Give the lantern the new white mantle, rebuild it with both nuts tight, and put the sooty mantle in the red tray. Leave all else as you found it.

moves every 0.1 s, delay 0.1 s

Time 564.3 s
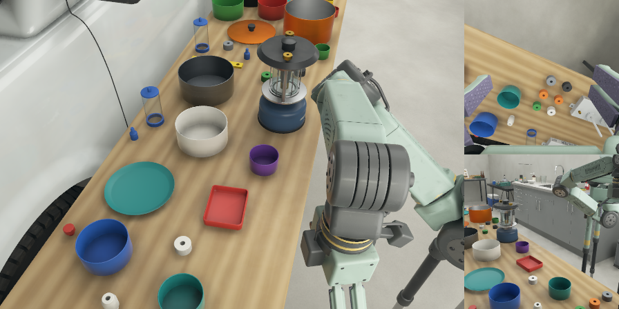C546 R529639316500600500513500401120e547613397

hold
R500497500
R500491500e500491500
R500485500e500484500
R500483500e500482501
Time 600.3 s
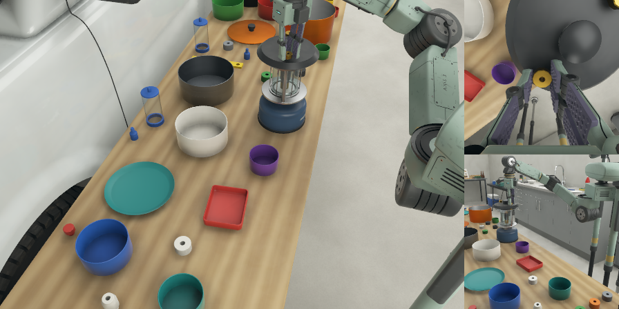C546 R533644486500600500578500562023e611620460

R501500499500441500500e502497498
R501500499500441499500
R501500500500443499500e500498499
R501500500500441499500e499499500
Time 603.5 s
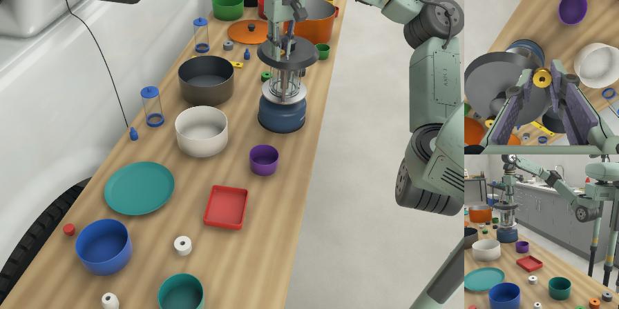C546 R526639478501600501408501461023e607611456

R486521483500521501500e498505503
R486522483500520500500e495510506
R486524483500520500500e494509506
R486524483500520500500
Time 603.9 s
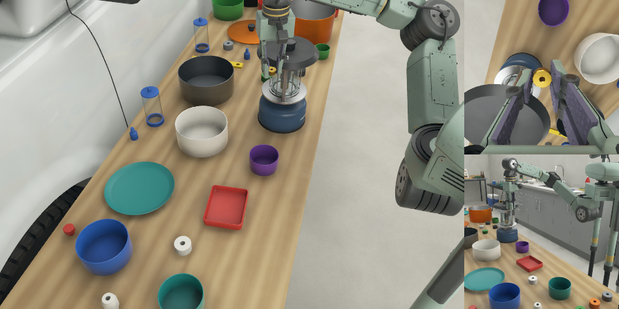C546 R520648470501600500401501489023e606613457

R486525483500520501500e494508505
R485526482500521501500e491515509
R485528482499521500500
R485528481499520500500
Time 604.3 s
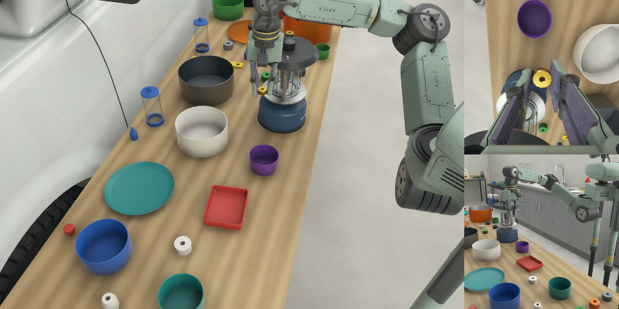C546 R514659463500600500402500518023e603617459

R484529480500520500500e488509505
R483530479500520501500e485518509
R482532479500520501500e483515507
R481534478500520500500e482509504
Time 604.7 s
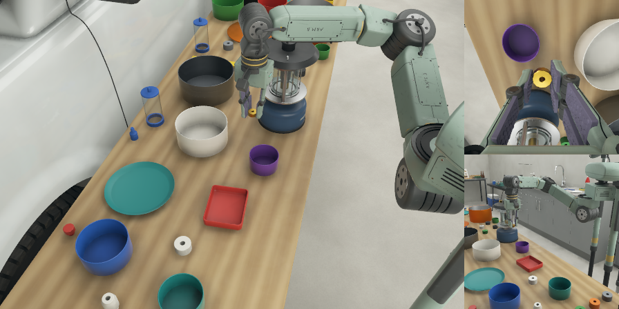C546 R508672455500600500411500545023e598621462

R482535477500520500500
R481539477500521500500e479517506
R483542479500520501500e479527508
R486547483500519501500e482529508
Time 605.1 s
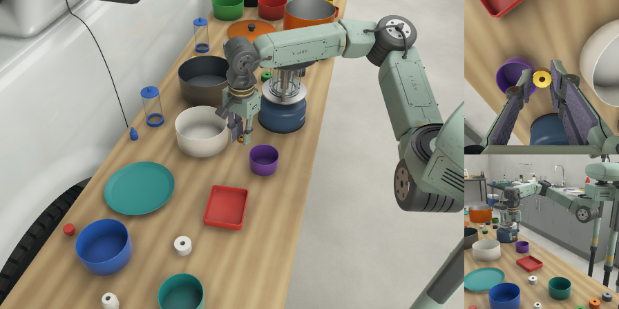C546 R501685447501600500425500566023e589626464

R490549488500518501500e486522505
R495543494500515500500
R498533497500510500500
R500520500500505501500
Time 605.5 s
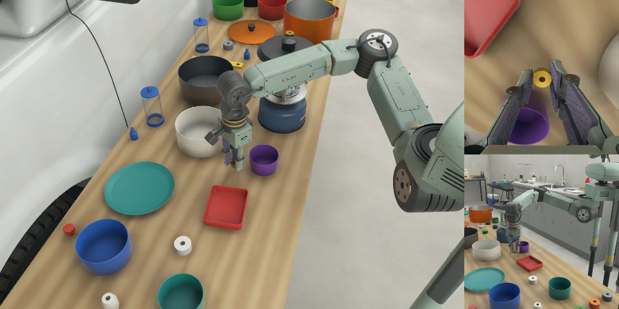C546 R497705441501600500445500584023e583635466

R500510500500502501513
hold
hold
hold
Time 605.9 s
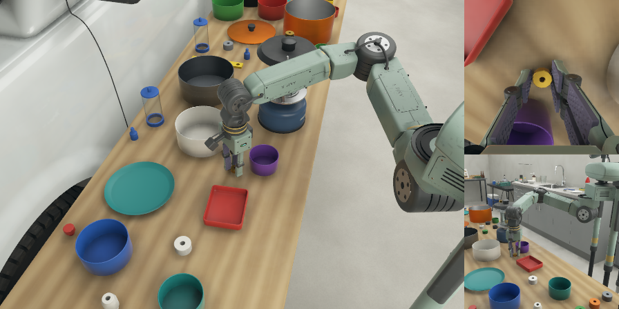C546 R497709441500600500448500585027e583638467

hold
hold
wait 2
R500492500
R500482500500501500500
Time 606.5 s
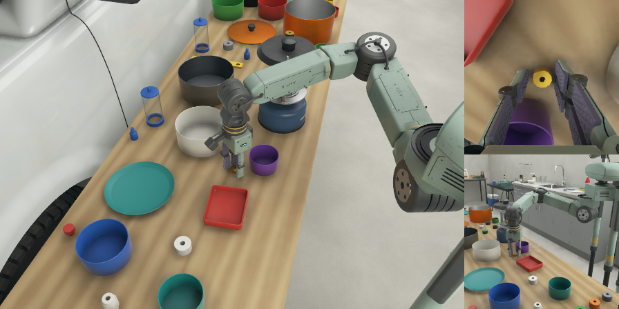C546 R497709441500600500448500585037e583638467

R501471501500507500500
R502465503500514500500
R504462508500519500500
R506462512500520499500
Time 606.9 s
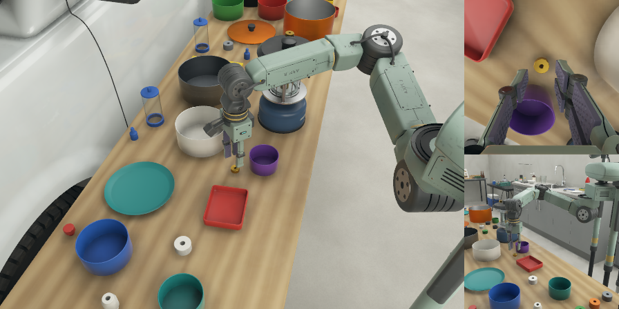C546 R497697442500600500459500591037e584632465

R509464516500520499500e512486496
R510464519500520500500e513497500
R512465521500520500500e514497500
R512467522500520500500
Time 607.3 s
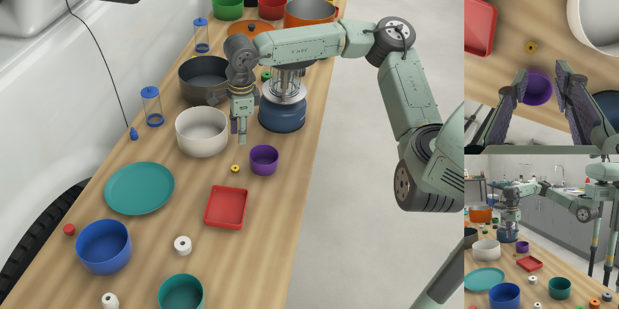C546 R501682449500600500487500599037e589626464

R512466522500520500500
R512466521500520499500
R512466522500520499500
R512466523500521500500
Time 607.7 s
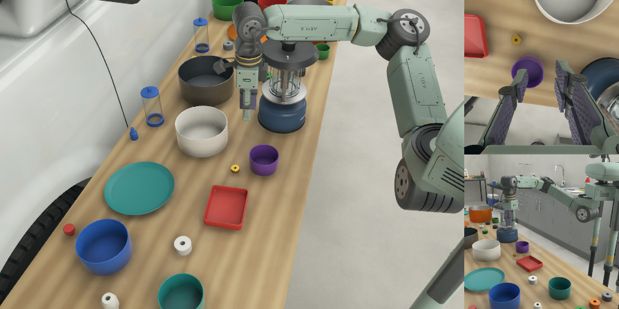C546 R506668458500600500515500599037e595621462

R512465523500520500500e508487493
R513465523500520500500e504495497
R512468522500520500500e502496498
R513469524500520499500e503491495
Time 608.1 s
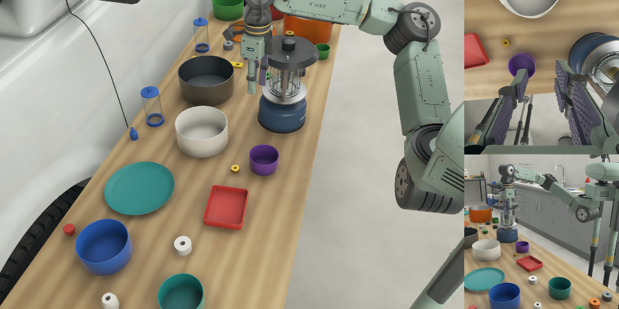C546 R511653467500600500543501590036e598616459

R514471526501520499500
R516475527501520500500
R517478531501521500500
R518482532500520500500
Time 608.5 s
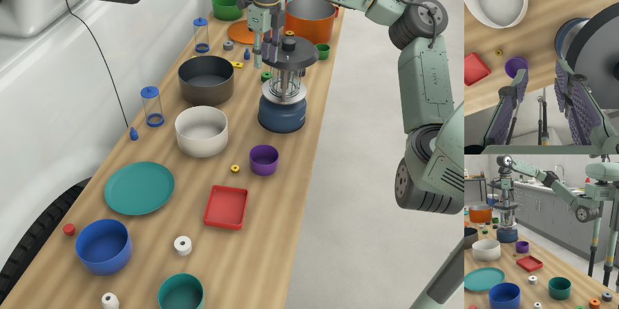C546 R517642478500600500567500574036e599611457

R518485534500520500500
R520489535500520499500
R520494536501520499500
R520497537501520500500
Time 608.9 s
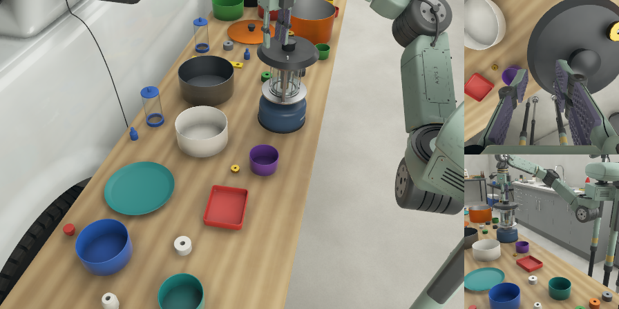C546 R523637490500600499583500555036e600609455

R521499537501520500500
R520500536500520500500
R518500534500518500500
R516501529501516500500
